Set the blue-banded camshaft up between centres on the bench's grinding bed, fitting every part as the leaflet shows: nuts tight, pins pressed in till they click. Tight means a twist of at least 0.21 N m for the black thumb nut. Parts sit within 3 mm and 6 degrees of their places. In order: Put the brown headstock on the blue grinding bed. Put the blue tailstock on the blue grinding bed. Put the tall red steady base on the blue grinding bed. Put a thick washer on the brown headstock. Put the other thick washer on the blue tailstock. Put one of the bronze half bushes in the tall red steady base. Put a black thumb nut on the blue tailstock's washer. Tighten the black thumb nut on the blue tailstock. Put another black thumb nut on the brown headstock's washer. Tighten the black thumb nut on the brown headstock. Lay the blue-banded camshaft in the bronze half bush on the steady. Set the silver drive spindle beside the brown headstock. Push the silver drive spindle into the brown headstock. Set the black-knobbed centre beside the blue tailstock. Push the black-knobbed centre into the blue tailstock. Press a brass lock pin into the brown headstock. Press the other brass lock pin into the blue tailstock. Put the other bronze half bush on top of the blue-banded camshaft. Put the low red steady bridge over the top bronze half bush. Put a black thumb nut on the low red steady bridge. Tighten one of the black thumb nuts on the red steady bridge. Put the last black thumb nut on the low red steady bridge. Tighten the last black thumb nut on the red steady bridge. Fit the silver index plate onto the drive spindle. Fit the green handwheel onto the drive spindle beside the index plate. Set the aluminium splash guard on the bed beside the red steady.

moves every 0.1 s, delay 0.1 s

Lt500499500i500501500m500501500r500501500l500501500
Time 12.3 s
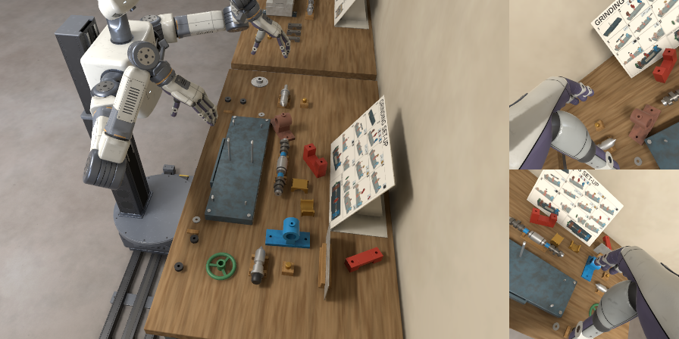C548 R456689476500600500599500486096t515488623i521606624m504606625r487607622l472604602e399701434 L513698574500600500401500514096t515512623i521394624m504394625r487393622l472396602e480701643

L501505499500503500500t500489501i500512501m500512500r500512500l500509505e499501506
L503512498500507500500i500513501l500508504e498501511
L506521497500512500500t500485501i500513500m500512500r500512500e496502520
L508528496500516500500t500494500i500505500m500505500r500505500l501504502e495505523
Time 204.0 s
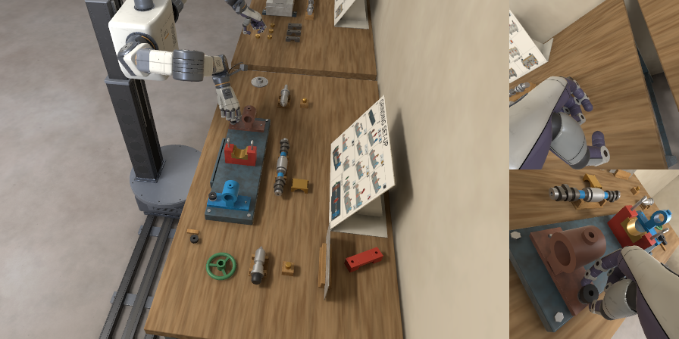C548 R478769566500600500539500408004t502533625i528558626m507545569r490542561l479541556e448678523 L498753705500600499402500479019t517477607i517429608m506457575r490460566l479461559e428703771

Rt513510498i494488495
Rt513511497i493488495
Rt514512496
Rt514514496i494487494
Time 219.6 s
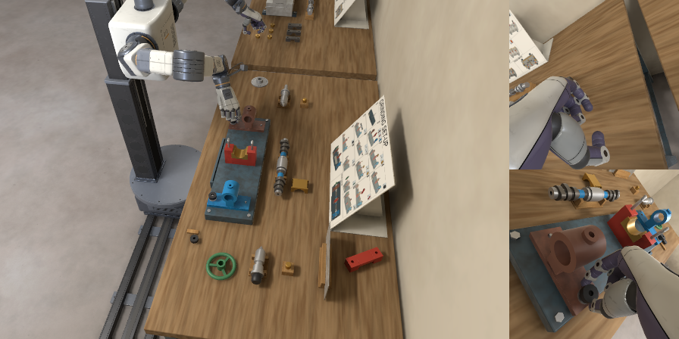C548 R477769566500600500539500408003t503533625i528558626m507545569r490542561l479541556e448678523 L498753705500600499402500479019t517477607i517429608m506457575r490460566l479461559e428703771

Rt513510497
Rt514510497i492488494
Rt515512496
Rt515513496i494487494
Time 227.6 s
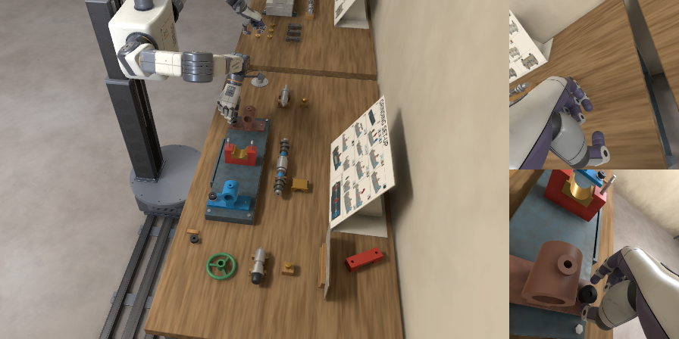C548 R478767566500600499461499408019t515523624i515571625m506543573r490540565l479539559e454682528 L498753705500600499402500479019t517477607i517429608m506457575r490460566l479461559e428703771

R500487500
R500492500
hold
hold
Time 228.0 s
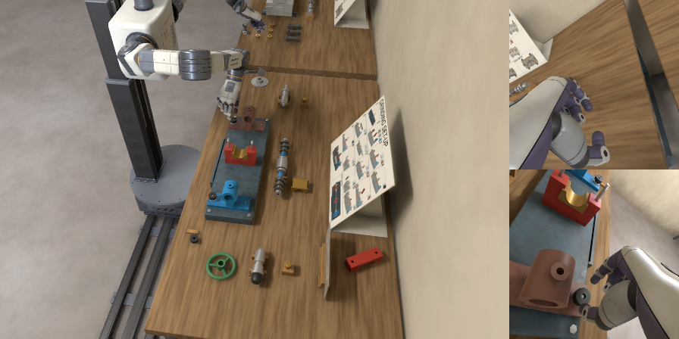C548 R477763566500600500461499408019t515523624i515571625m506543574r490540566l479539559e453680527 L498753705500600499402500479019t517477607i517429608m506457575r490460566l479461559e428703771

hold
Lt500500502i500499503m500500501
Lt501506509i499491511m499499513r500501505l500501502
Lt501518517i501478517m498488534r499497528l502504514
Lt501529514i502470512m498458546r497470552l498489539
Lt498528507i505477504m499445535r496442549l493456546
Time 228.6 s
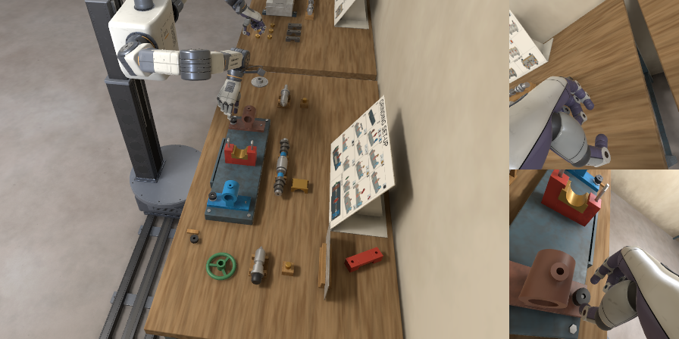C548 R477763566500600499461499408019t515523624i515571625m506543574r490540566l479539559e453680527 L498753705500600499402500479041t518489621i516412623m505452600r490461584l480464568e428703771

Lm500455516r498443527l491437528
Lt498507499i503496499m500474502r500462505
Lt499502499i501498500m500488500r501482498l499475494
Ll501491496
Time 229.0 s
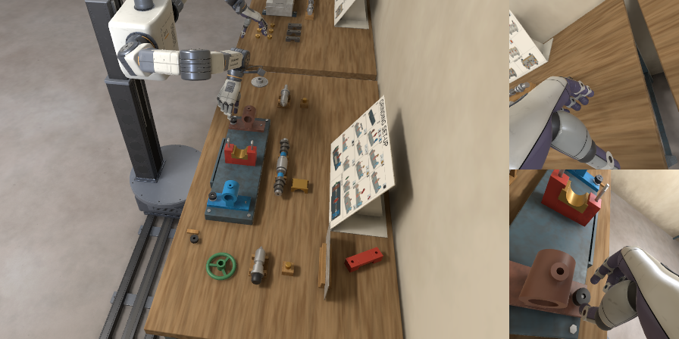C548 R477763566500600499461499408019t515523624i515571625m506543574r490540566l479539559e453680527 L498753705500600499402500479096t516511623i521395624m504398625r487399623l472403606e428703771

hold
Rt500497501i500504501m500500504r500500501
Rt500487502i500515502m499502518r500496509l500499504 Ll500498499
Rt500475501i503525501m498521541r498509538l501499523
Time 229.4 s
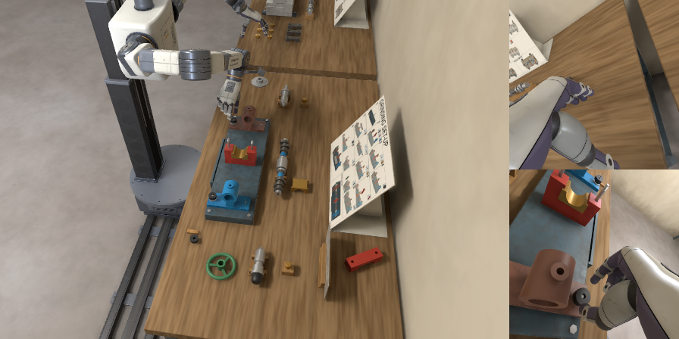C548 R477763566500600499461499408022t515521625i515573626m506543576r490540567l479539559e453680527 L498753705500600499402500479096t516512623i521394624m504394626r488393622l473398603e428703771

Rt500471498i503525499m497554545r495543554l497520545
Rt500477497i504517498m499553531r497561544l491554542
Ri504511498m500537510r498553518l491559521
Rm501518501r502529500l496544498
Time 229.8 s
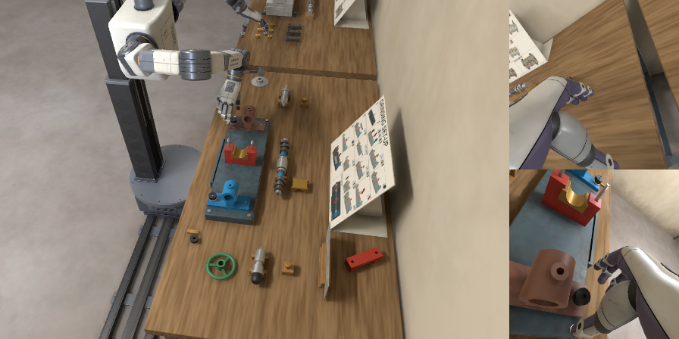C548 R477763566500600499461499408093t515490624i519602625m504593625r486586624l473573610e453680527 L498753705500600499402500479096t515512623i521394624m504394626r488393622l472396602e428703771

Rm500510500r501514497l501517494
Rl501507496
R500499500l500504498
R500489500r500501500e496491500
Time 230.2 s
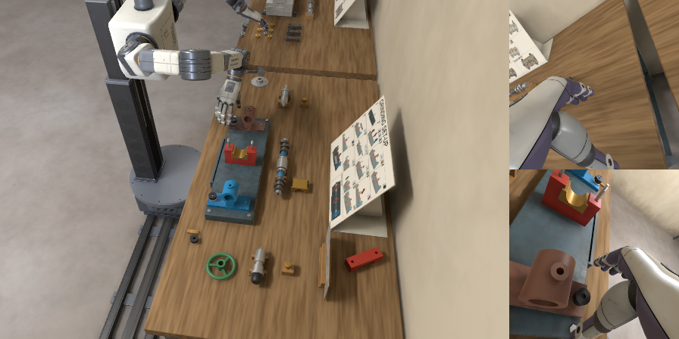C548 R477763566500600499461499408096t515488623i521604625m504606626r487606621l472602603e453680527 L498753705500600499402500479096t515512623i521394624m504394626r488393622l472396602e428703771

R500476500l500502499e492484499
R500461500
R500453500
R500456500e485474500
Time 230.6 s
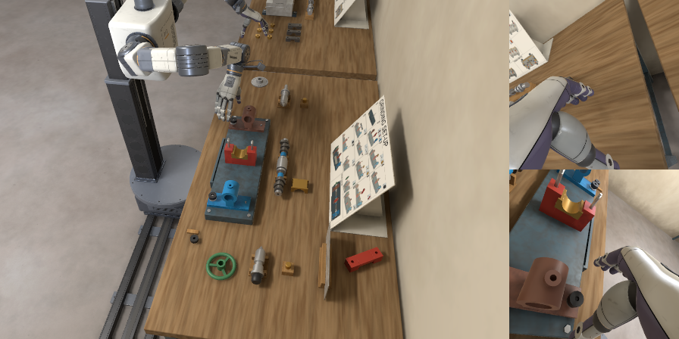C548 R478753566500600499461500408096t515487623i521604625m504606626r487607621l472603603e449673526 L498753705500600499402500479096t515512623i521394624m504394626r488393622l472396602e428703771

R500465500e486472505
R500480500e491479506
hold
hold
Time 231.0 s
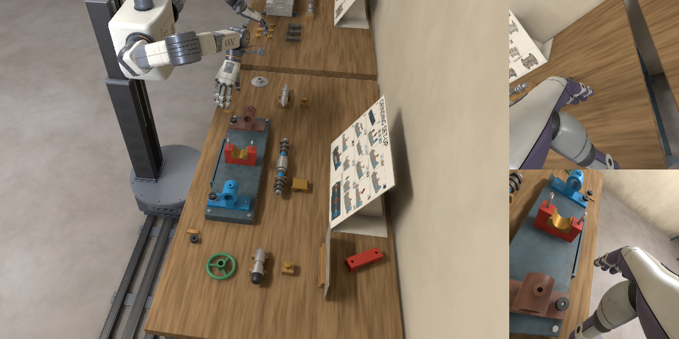C548 R477741566500600500461500408096t515487623i521604625m504606626r487607621l472602603e445665528 L498753705500600499402500479096t515512623i521394624m504394626r488393622l472396602e428703771

R500501500
hold
hold
B500497500
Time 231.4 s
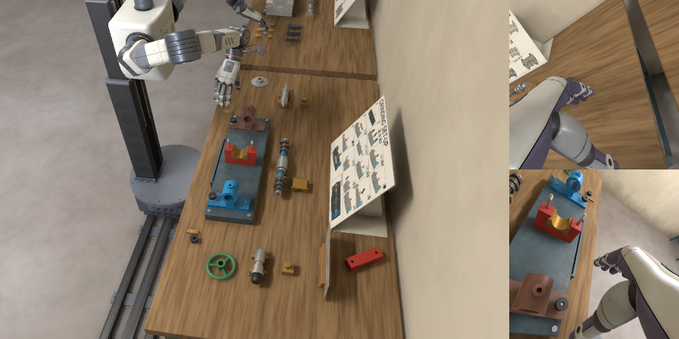C548 R477741566500600499461499408096t515487623i521604625m504606626r487607621l472602603e445665528 L498753705500600499402500479096t515512623i521394624m504394626r488393622l472396602e428703771

B500491500
B500481500
B500471500
B500461500
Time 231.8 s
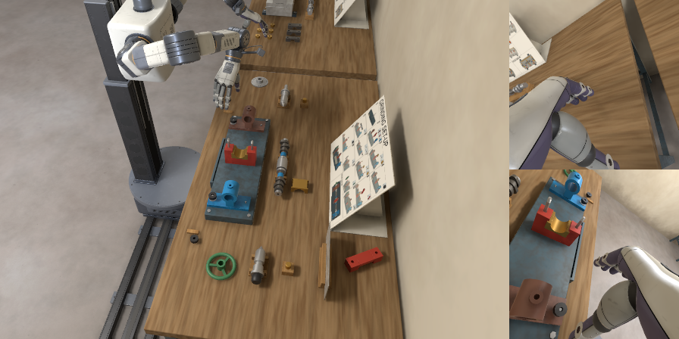C548 R477741560500600499461499408096t515487623i521604625m504606626r487607621l472602603e444665521 L498754699500600499402499479096t515512623i521394624m504394626r488393622l472396602e427703764

B500453500
B500445500
B500439500
B500434500
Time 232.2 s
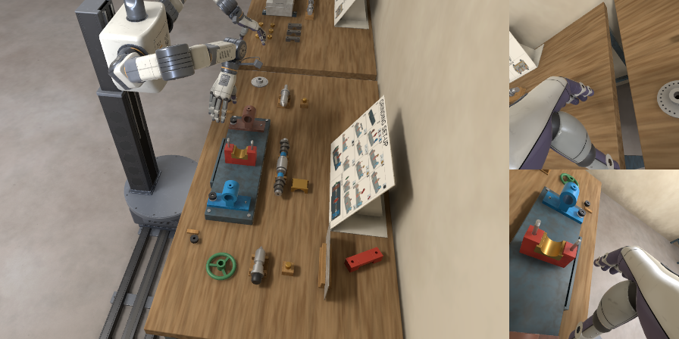C548 R473741539500600499461499408096t515487623i521604625m504606626r487607621l472602603e441665500 L495753677500600499402499479096t515512623i521394624m504394626r488393622l472396602e424703743

B500430500
B500428500
B500427500
B499427500
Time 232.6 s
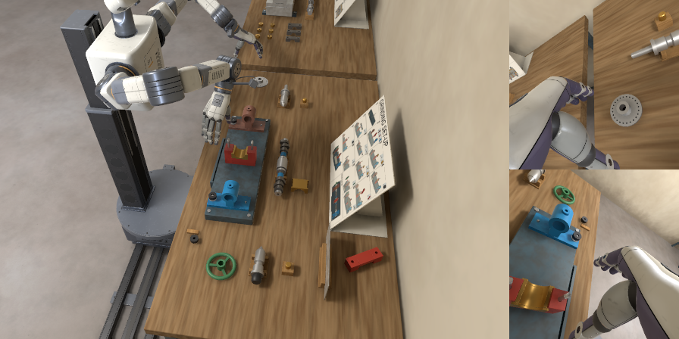C548 R469741509500600499461499408096t515487623i521604625m504606626r487607621l472602603e437665470 L490753648500600499402500479096t515512623i521394624m504394626r488393622l472396602e420703713

B499431500
B500435500
B500439500
B500444500
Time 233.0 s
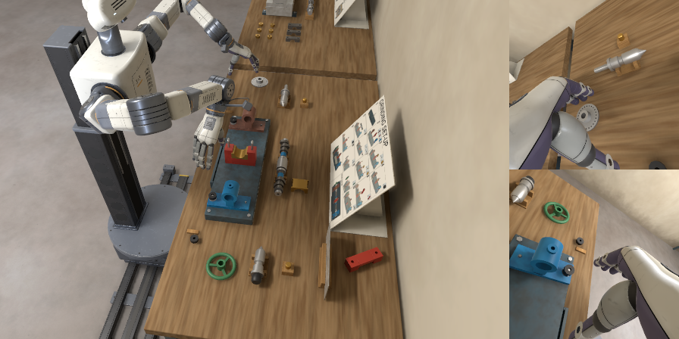C548 R465741482500600500461500408096t515488623i521604625m504606626r487607621l472602603e433665443 L486753620500600499402500479096t515512623i521394624m504394626r488393622l472396602e416703686

B500452500
B500461500
B500470500
B500480500
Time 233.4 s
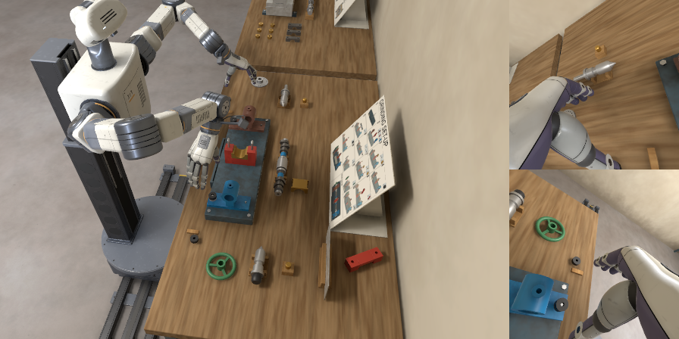C548 R463741464500600500461500408096t515488623i521604625m504606626r487607621l472602603e430665426 L484753603500600500402500479096t515512623i521394624m504394626r488393622l472396602e414703669

B500490500
hold
hold
hold
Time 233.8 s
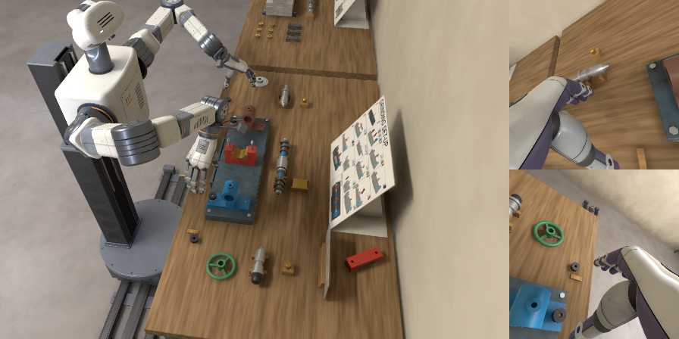C548 R462741462500600500461500408096t515488623i521604625m504606626r487607621l472602603e430665424 L484753601500600499402500479096t515512623i521394624m504394626r488393622l472396602e413703667

hold
hold
hold
hold
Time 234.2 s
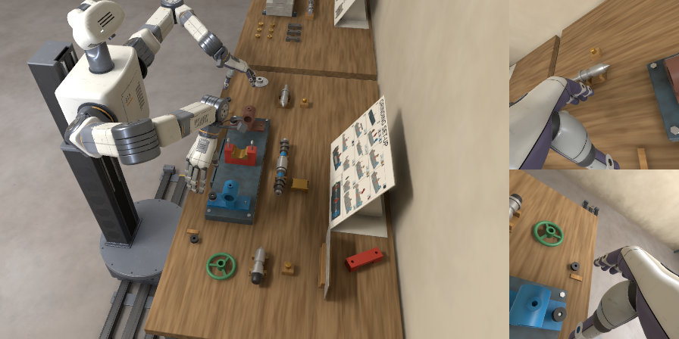C548 R462741462500600500461500408096t515488623i521604625m504606626r487607621l472602603e430665424 L484753601500600499402500479096t515512623i521394624m504394626r488393622l472396602e413703667

R505501502500496500500t500505502i500495501m500494500r500494500l500495503 L501488499t500490502i500505501m500506500r500506500l500504502
R510503504501491499500t500512502i500488501m500488500r500488500l500490505 L503475496500501500500t500482502i500511501m500512500r500512500l500508504
R515505506501486499500t500511501i500490500r500488500l500489505 L511467484499503500500i500514501m500511500
R518506507501483498500t500512500i500494499m500489500r500488500l500493503 L519471470498504500500t500489500i500512500m500511500r500511500
